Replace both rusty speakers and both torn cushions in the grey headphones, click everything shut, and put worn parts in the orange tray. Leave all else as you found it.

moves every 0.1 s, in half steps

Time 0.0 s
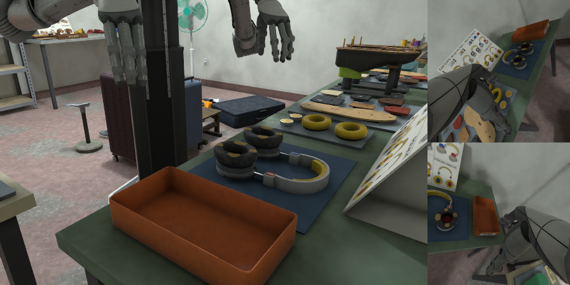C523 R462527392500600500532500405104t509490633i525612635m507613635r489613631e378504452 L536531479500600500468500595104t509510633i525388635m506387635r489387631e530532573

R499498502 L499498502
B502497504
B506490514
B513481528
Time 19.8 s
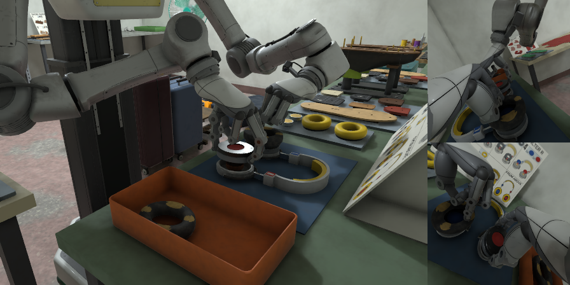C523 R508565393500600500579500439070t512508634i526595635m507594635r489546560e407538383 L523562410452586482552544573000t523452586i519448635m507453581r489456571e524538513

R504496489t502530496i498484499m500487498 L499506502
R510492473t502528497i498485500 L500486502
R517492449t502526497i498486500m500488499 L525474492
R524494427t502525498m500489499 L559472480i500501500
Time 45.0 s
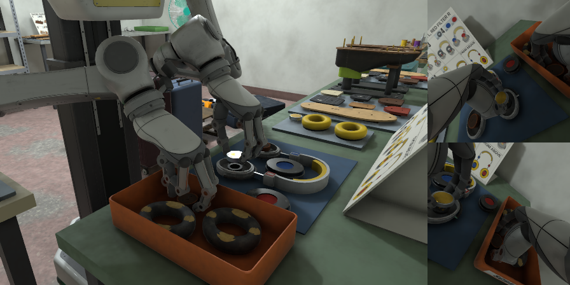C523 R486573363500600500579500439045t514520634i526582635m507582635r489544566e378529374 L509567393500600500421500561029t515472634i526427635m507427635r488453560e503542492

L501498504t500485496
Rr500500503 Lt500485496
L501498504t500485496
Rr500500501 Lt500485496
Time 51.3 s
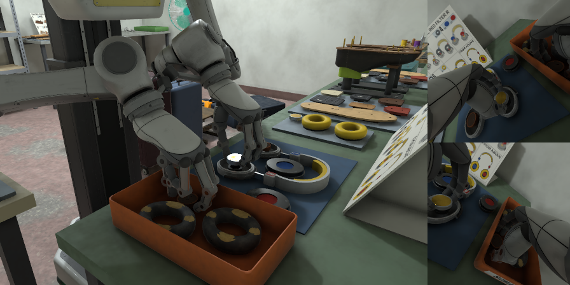C523 R487573363501600501580500440046t514520634i526582635m507582635r489544571e377528374 L509568393500600500421500562029t515472634i526427635m507427635r488453560e503542494

Lt501485496
Lt501485496
Lt501485496
L499502502t501485496
L498506500t501485496
L498510500t501485496
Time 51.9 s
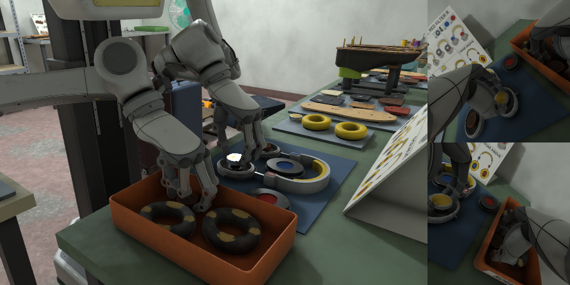C523 R487573363501600500580500440046t514520634i526582635m507582635r489544571e377528374 L509569393500600499421500562029t515472634i526427635m507427635r488453560e503542494

L499512502t501485496
L499512502t501485496
L499512502t501485496
L499510502t501485496
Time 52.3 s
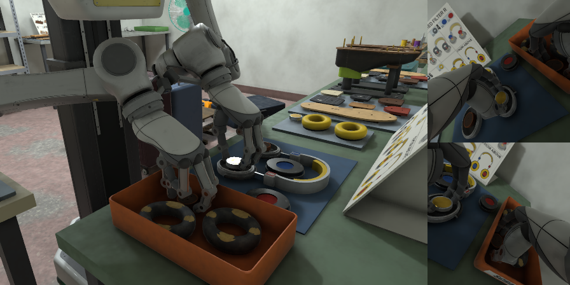C523 R486573363501600500580499440046t514520634i526582635m507582635r489544571e377528374 L509571393499600499422499562029t515472634i526427635m507427635r488453560e503543494

Lt501485496
Lt501485496
Lt501485496
Lt501485496
L498498500t501485496
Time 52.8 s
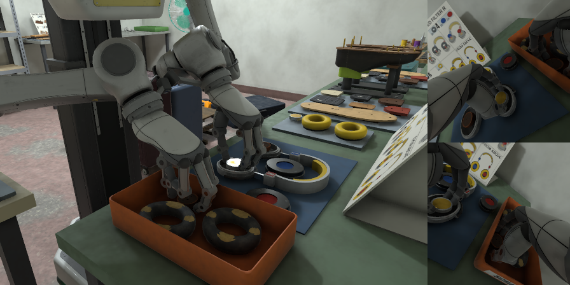C523 R487573363502600500580499440046t514520634i526582635m507582635r489544571e377528375 L509571393498600499422499562029t515472634i526427635m507427635r488453560e503543495

L498490500t501485496
L498484500t501485496
L498482500t501485496
L499484502t501485496
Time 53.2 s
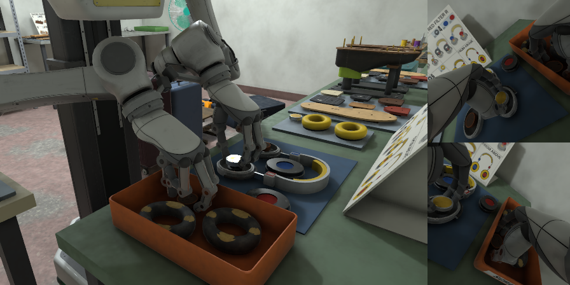C523 R487573363502600501580499440046t514520634i526582635m507582635r489544571e377528374 L508569393499600499422500562029t515472634i526427635m507427635r488453560e503543494

Lt501485496
L500496502503498497500t501485496
Lt501485496
Lt501485496
L499502502t501485496
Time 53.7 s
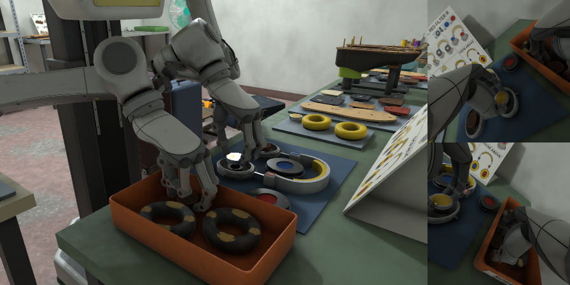C523 R487573363501600501580500440046t514520634i526582635m507582635r489544571e377528374 L509568393500600500421500562029t515472634i526427635m507427635r488453560e503542493

L499508502t501485496
L500512502t501485496
L501512504t501485496
L501510504t501485496e503496495
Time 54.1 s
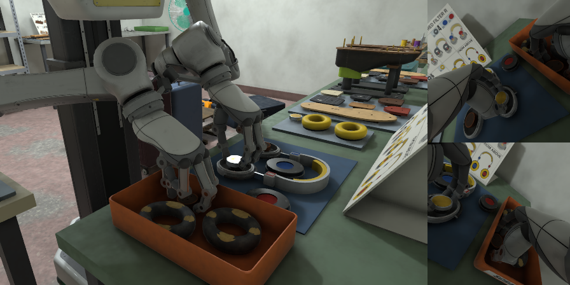C523 R487573363501600500580499440046t514520634i526582635m507582635r489544571e377528374 L509570393499600500421499562029t515472634i526427635m507427635r488453560e502543494

L500510502t501485496e503496493
L498508500t501485496e501498494
L499506502t501485496
L499502502503496493500t501485496
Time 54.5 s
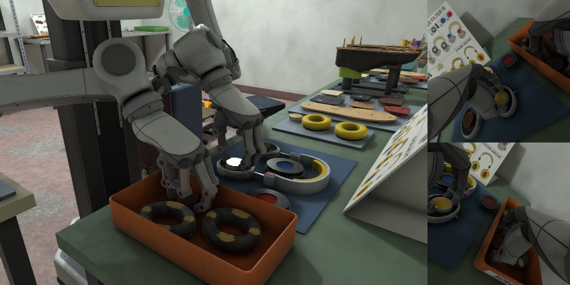C523 R487573363502600500580499440046t514520634i526582635m507582635r489544571e377529374 L509571393498600500422499562029t515472634i526427635m507427635r488453560e503543494

Lt501485496
Lt501485496
Lt500492498i499504499m500503499
Lt500501500i500501500m500501500
L499500502i500499500m500499500
hold
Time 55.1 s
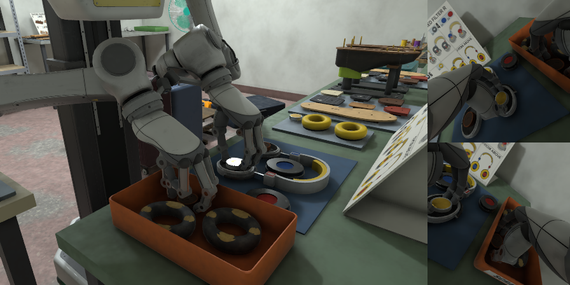C523 R487573363502600500580499440046t514520634i526582635m507582635r489544571e377528374 L509571393498600499421499562032t515474634i526426635m507426635r488453560e503543494

L498498500t500500499i500499500m500498500
Lt500501500i500498500
L498492500t499504500i500495500m500494500
L499480502t499508500i500490500m500489500r500502505
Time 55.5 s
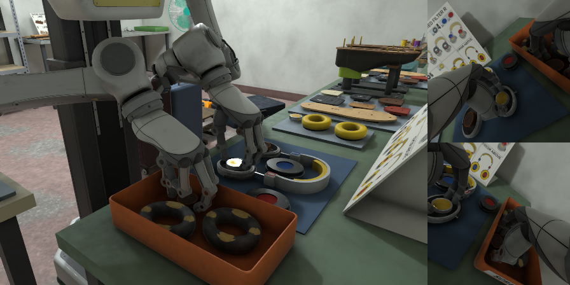C523 R487573363502600501580499440046t514520634i526582635m507582635r489544571e377528374 L509570393499600500421499561038t514476634i526422635m507422635r488453560e503543494

R500490502 L505468513503504493500t499507500m500488500r500501505
R501478504 L519466535503514495500i499496500m500495500r501501506
R501458504 L535474560503524497500t500498500i499503500m500504500r501501506
R500440502 L550484579501534498500e580494586
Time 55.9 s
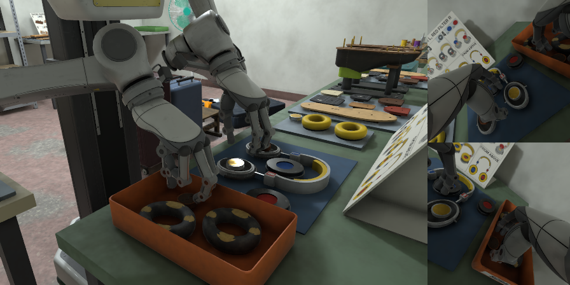C523 R487567364501600500579500439046t514520634i526582635m507582635r489544571e378527373 L514564402501600501430500572047t514480634i525418635m507417635r489455568e508543500

R509430510 L554490588502538500500r500502504e593484605
R518432524 L557492591502540501500e584478612
R535450545t500503500i500496500m500496500 L557492591500542502500e573472616
R551480568t500502500i499499500m500499500 L557492593500542500500e569462619
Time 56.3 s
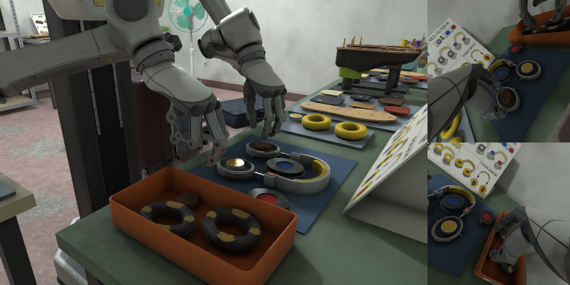C523 R491555368500600500579500439045t514520634i526581635m507581635r489544571e385526370 L524563419502600501451500587043t514479634i525420635m507420635r489457571e526539524

R563500582t500507499i499496499m500497499r500500499 L557492593500540500500
R566510585t500501500i500498500m500498500r500500501 L557494593502540501500
R563514584499502502500t500502500r501500500e589530536 L557494593502542501500
R561518584t500506500i500497500m500496500r500500498e587526539 L557492591500542502500
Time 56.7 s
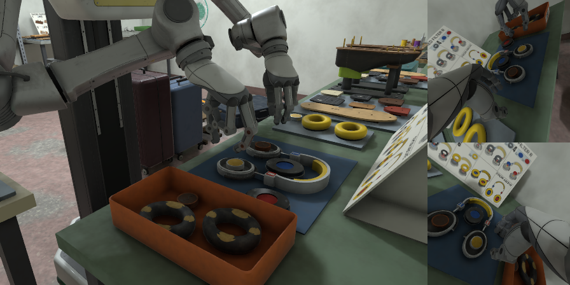C523 R506558388499600500579501438038t514524634i526578635m507578635r490544571e404533377 L538562441503600502484499599043t514479634i525420635m507420635r489457571e539527549

R561518584t500499500i500501500m499500500r500499500e582524544 L555492592500540502500
R561518582t500499500i500501500m500501500r500500501e579520547 L555492592500540502500
R560518580i500501500e576514550 L554492590500540502500
R557520577500502500500e572512551 L555490586500538502500
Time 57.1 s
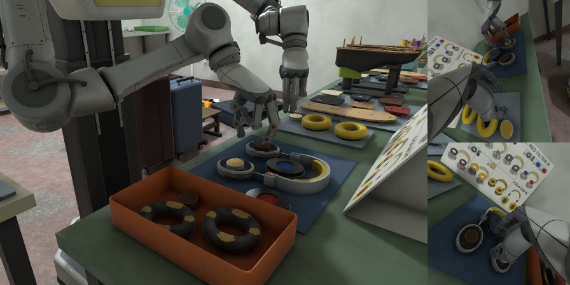C523 R520562406498600499578501438038t514524634i526578635m507578635r490543572e421537387 L550561460503600501514498599043t514479634i525420635m507420635r489457571e548506569

R549516567e560508545 L546492573500532502500
R536510549502500500500 L533492554502524501500
R519504528 L520494530502516501500
R505502511 L509496510
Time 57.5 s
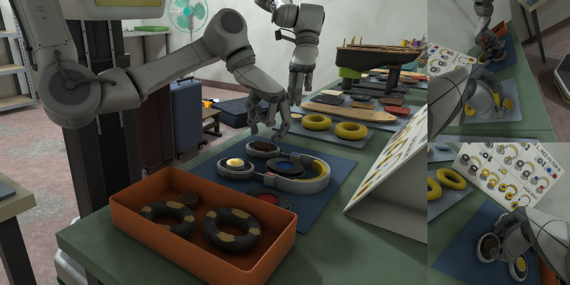C523 R527564415498600500578502438038t514524634i526578635m507578635r490543572e431539394 L557560470503600501530498595043t514479634i525420635m507420635r489457571e551491577

hold
hold
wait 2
R498498499 L496498501
R495498497 L496498499
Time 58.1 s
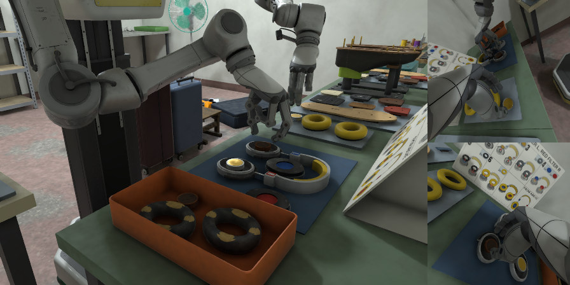C523 R527565415498600500578501438038t514524634i526578635m507578635r490543572e431539394 L557560470502600502530498595043t514479634i525420635m507420635r489457571e551490577

R495498497
L496498499
hold
hold
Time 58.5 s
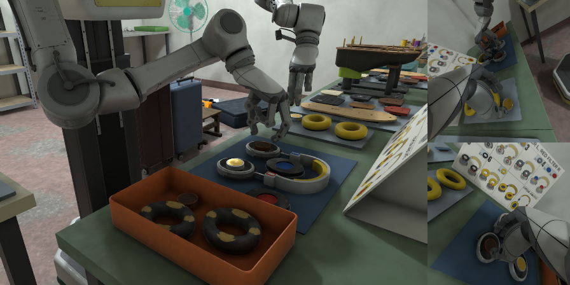C523 R527565414498600500578501438038t514524634i526578635m507578635r490543572e430539394 L556560470503600502530498595043t514479634i525420635m507420635r489457571e551490577

R493510504500498498500 L500514500498500500500
R489522507499496496500 L504530499497500503500
R491526504 L504540499
R496522501 L504542499499500502500i500502500m500502500
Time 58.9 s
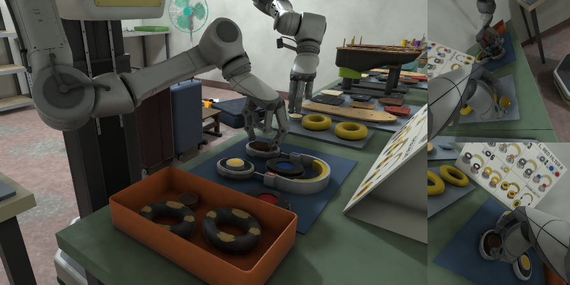C523 R526569415500600499579500439038t514524634i526578635m507578635r490543572e428540395 L557567469501600500530500595043t514479634i525420635m507420635r489457571e551493576

R498518500 L502536500t501496500i500505500m500505500
R498512500i500499500m500498500 L500526500t501493500
R498506500t501504500i500496500m500496500 L498512500t501491500i500505500m500505500
R498506499m500496501 Lt500497500i500505500m500505500
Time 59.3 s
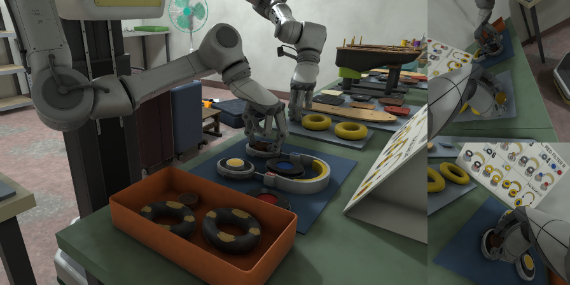C523 R526571415500600499579500439033t515526634i525575635m507575635r490543572e427541395 L558572470500600500530500595032t515473634i525425636m507425635r489457571e550497575

Ri500497501m500496501 Lt500502500i500502500m500502500
Rt500501500i500501500m499500500 Lt500496499i500502499m500502499
Rt500507499i500498500m500498499r500500498 Lt501488497i500503499m499503498r500500497
Rt501514497i500496499m500496498r500500497 Lt501483496i499505499m499505498
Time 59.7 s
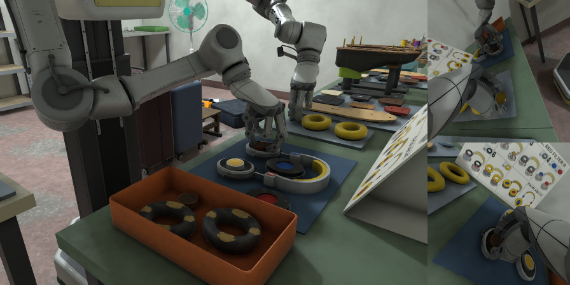C523 R526572415500600500579500439031t515526634i525573635m507573635r490544571e427541395 L558572470500600500530500595030t515472633i526426635m507426635r489457569e550497575

Rt501515497i499495499m500495498r500500497 Lt501485497i499506499m500506498r500500497
R498500500t501516496i499493498m500493497r500500497 Lt501486497i499508498m500508498r500500497
R498498500t501515497i499492498m500492498r500500497 Lt501487497r500500497
R498486500t501515496r500500497 Lt501487497r500500497
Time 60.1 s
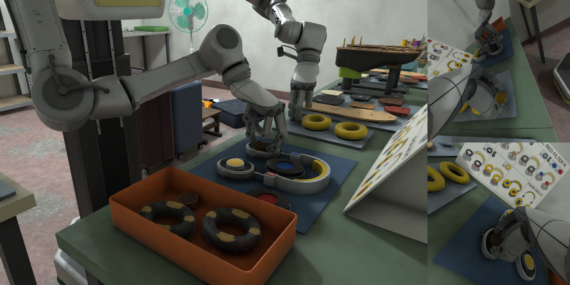C523 R526571415500600500579500439029t515528634i526573635m507573635r490544567e427541395 L558572470500600500530500595029t515471634i525426635m507426635r489457566e550497575

R495472497t501512498i499494499m500494499r500500497 Lt501486497r500499497
R488462476t500510498i499495499m500495499r500500497e498486476 Lt501486497r500499497
R478460452t500510498r500501497e484482461 L496496501t501486497r500499497
R467470423t500510498r500501497e465482449 L496486499t501486496r500499498
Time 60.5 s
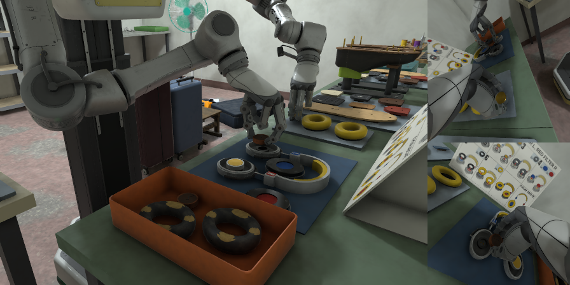C523 R523564408500600500579500439030t515528634i525573635m507573636r490544563e425539391 L558572470500600500530500595029t515472634i525426635m507426635r489456562e550496575

R459482407t500510498e450480444 L495472497t501486496
R457486399t500511498m499494498r499501498e441476444 L493456489500496500500t501486496r500498499
R457486399t501513497i499494499e440474448 L485450479500488500500t500486497
R457486399t501515496i499493498m500493497r499502499e441472450 L471468457500472500500t500486497
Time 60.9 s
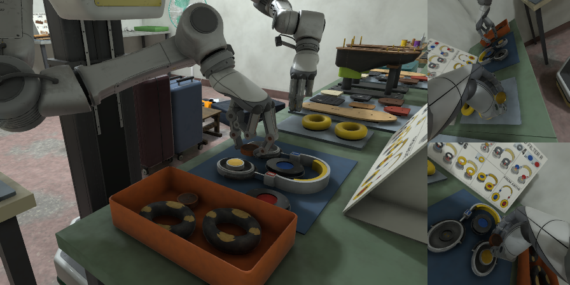C523 R514561387500600500579500439029t515528634i525573635m506573636r489545561e413534379 L556563466500600500523500597029t515472634i525426635m507426635r489454561e551494575

R457488399t501515496i499492498e441468452 L458490434500458500500t500486497
R457488399t501515496 L452500421500450500500t500486497m500507498
R457488399t501515496 L452500419500448498500t500486496
R458488401t501515496 L450500419500448498500t500486496
